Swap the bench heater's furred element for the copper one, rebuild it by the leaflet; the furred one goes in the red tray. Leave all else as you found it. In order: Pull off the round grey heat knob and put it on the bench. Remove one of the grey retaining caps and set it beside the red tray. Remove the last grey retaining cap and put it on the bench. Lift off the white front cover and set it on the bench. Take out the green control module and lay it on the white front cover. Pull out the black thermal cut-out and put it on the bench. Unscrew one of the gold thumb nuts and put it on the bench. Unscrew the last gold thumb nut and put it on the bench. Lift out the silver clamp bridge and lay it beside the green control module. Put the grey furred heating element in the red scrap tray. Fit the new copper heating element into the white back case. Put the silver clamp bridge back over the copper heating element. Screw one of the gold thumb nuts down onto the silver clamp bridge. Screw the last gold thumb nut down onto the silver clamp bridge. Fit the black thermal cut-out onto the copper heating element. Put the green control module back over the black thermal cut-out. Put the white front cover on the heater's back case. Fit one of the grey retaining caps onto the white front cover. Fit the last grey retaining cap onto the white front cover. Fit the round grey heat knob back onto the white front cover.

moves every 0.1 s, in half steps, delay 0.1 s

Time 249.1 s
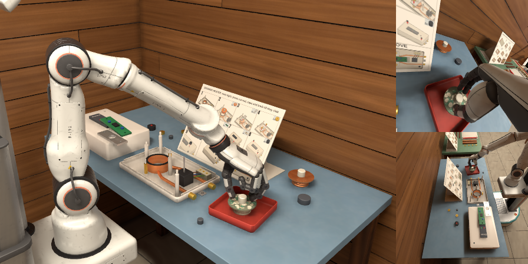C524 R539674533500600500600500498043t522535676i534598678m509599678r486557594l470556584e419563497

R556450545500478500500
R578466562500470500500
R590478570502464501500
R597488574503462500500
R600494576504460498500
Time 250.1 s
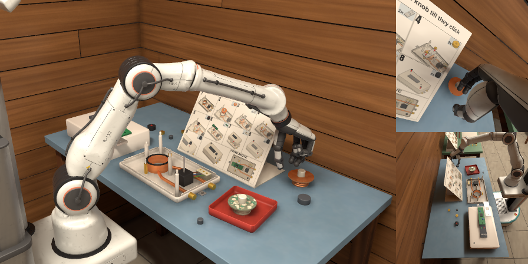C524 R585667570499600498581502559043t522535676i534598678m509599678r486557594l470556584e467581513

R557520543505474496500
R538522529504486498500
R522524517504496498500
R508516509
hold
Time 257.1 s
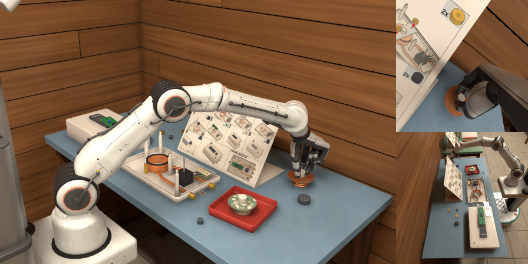C524 R597681578500600501572499569017t521545676i534583679m509584677r486560580l469559572e481594518

R494442501
R489412502
R482386504499502502500
R479372504499504502500
R479372504
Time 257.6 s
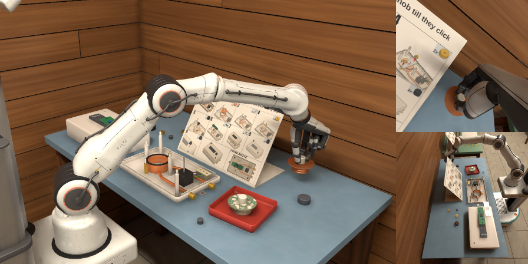C524 R594660578500600501573499568017t521545676i534583679m509584677r485561579l469559572e475589517

R479370504499504502500
R478368506499504502500
R475364506
R472370507499504502500
R452384511499508502500
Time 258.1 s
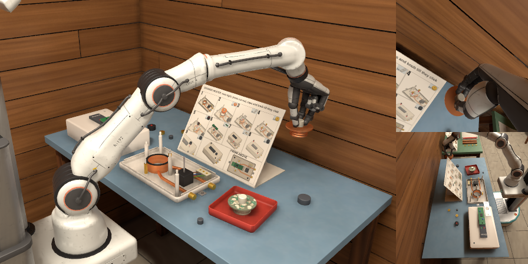C524 R589625580500600500575500566017t521545676i534583679m509584677r485561579l469559572e474588518

R422408514499512502500
R404440518499514502500
R403474519498514499500
R403498519499514502500
R394510520499518502500
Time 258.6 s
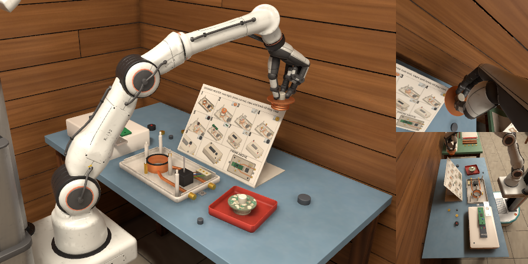C524 R567609584500600500583500556017t521545676i534583679m509584677r485561579l469559572e452572515

R381520521499520502500
R375532523497520500500
R380540522497520500500
R380546522499520502500
R380546522499518502500
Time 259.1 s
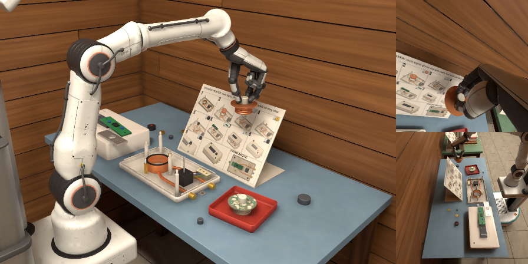C524 R536618590501600500592499538017t521545676i534583679m509584677r485561579l469559572e426563505

R381544521499518502500
R383546522498518503500
R380546522498520503500
R383546522498520503500
R383546522498518503500
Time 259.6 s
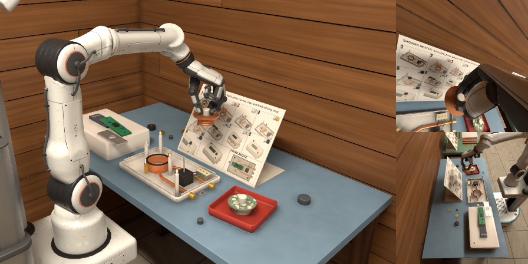C524 R503631596502600501598498520017t521545676i534583679m509584677r485561579l469559572e416562496

R385546523498518503500
R385548523499520504500
R387554523498522506500
R407570517496516505500
R428586513498510503500
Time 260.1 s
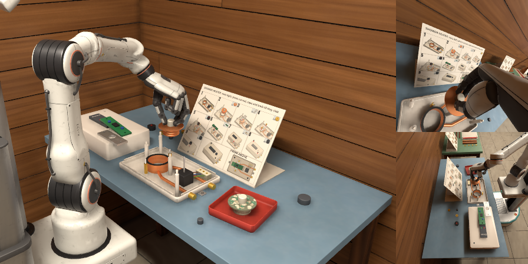C524 R472646603502600501600498501017t521545676i534583679m509584677r485561579l469559572e416562498

R456588505
R484578501
R498562499499500504500
R501544498
R501520498
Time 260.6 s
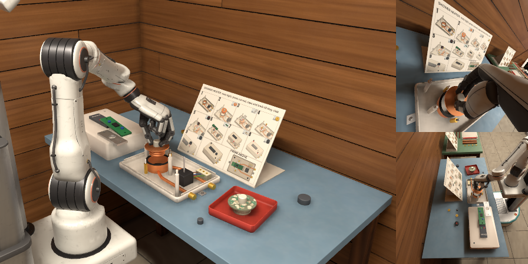C524 R464667604501600499600499498017t521545676i534583679m509584677r485561579l469559572e417563506

R501504496
Rt503533487m499486494
hold
hold
hold
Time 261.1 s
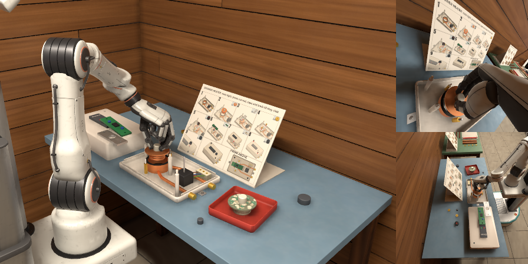C524 R464669604500600499600500498017t520546676i534583679m508584678r485561579l469559572e417563506

R501498498
R502498497
hold
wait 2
R501498498
R503500500
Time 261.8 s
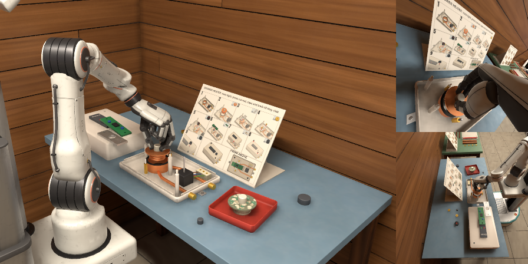C524 R464669604500600499600500498017t520546676i534583679m508584678r485561579l469559572e417563506

R503504500
R501506498
R500508497
R501508498
R501508498
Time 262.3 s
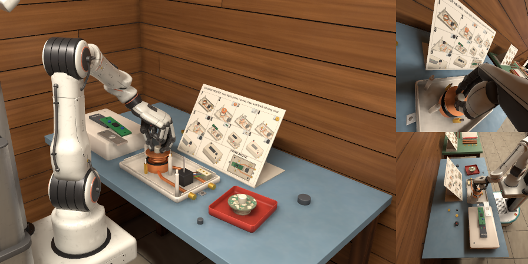C524 R464672604500600499600500498017t520546676i534583679m508584678r485561579l469559572e418563508

R501508498
R500508497
R500508497
R500508497
R500506497
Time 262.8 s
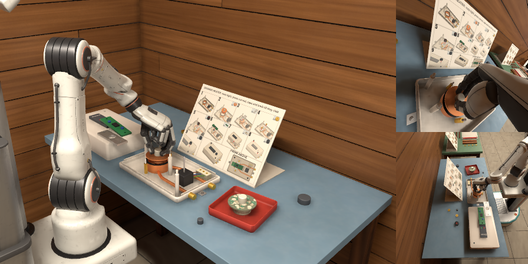C524 R464675604500600499600500498017t520546676i534583679m508584678r485561579l469559572e418563509

R500506497502500501500
R501508498
R501508498t503532488i496480492
R501508498
R500508497
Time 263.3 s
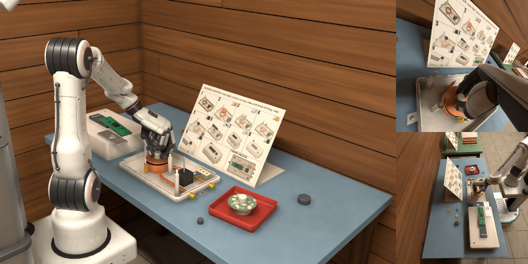C524 R464678604499600500600501498017t520545676i533583679m508584678r485561579l469559572e418564510

R500508497
R500508497500500500500
R501498498
hold
R501498498
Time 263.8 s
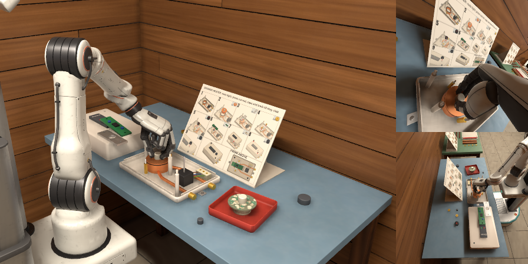C524 R464678604500600500600500498017t520545676i533583678m508584678r485561579l469559572e418564510

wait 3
R500500497t503527491i498484494m500489495
Rt501511497i499494498m500496498
Rt500499500i500501500m500501500
R501498498t500499500m500501500
Rt500498500i499502500m500502500
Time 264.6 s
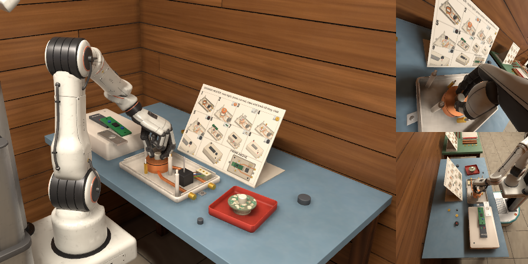C524 R464678604500600500600500498021t520543676i534584679m508586678r485561579l469559572e418564510

Rt500498500i499502500m500502500
Rt500496500i499506500m500506500r500499501l500499501
Rt501491500i500514499m500511500r500498506l501498505
Rt501493500i501515499m501510500r500498505l502496506
Rt501496500i501508500r500498509l501498507
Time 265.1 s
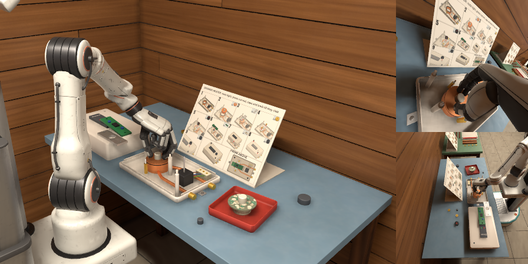C524 R464678604500600500600500498041t521535676i533597678m508596678r485559584l469557576e418564510

Rt501500500i501501500r500500506
Rr500500505l500500503
Rr500500503l501500502
Rr500500503l501500502
Rr500500502l501500502
R500496497r500499502l500500503
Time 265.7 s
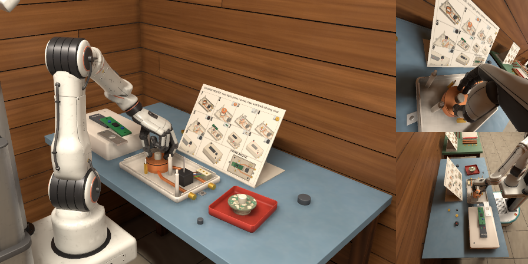C524 R464678604500600500600500498043t521535676i534599678m509598678r486558592l470556582e418564510

R500492497t500497500i500502500m500503500
R501472498t500492500i500508500m500509500
R500448500t500490500i500510500m500510500l501500500
R492420501
R480406507500498500500
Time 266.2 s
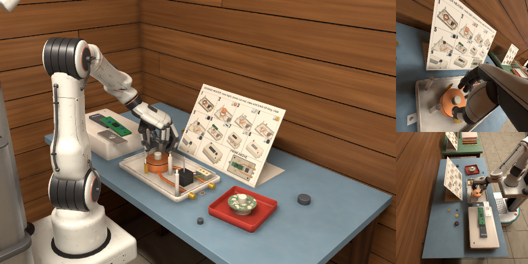C524 R463667604500600500600500498061t521525676i534608678m509608678r486557594l470556584e417563505

R453428519500474500500
R424464530499448502500
R404488540500438500500
R392498546500434500500
R399506541500432503500
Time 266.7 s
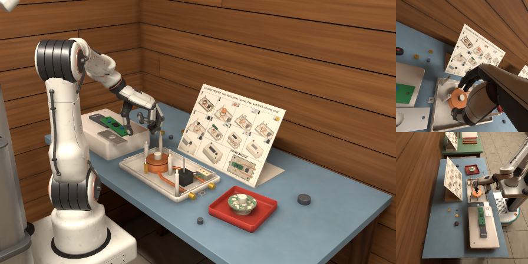C524 R442657614501600499591499540063t521524676i534609678m509609678r486557594l470556584e416562497

R415510533502436504500
R436524524502456504500
R451536518503478502500
R470542510
R488538503
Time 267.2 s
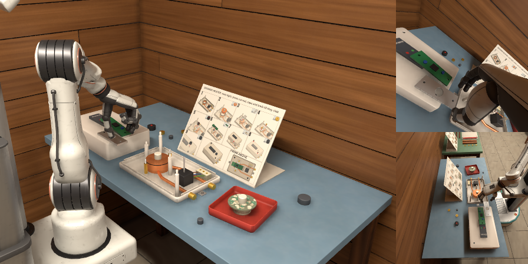C524 R426664620501600500572499569063t521524676i534609678m509609678r486557594l470556584e416563498

R498524499
R501508498
R501500498
hold
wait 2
R501510498
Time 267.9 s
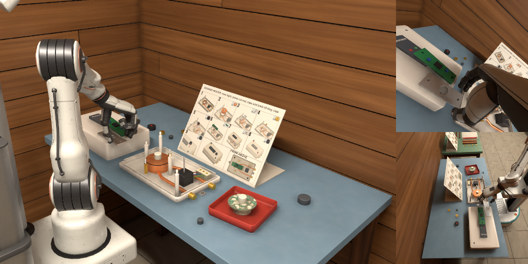C524 R425667621500600500573500569063t521524676i534609678m509609678r486557594l470556584e416563499

R501522498499500502500
R501524498
R502518497
R502510497
hold
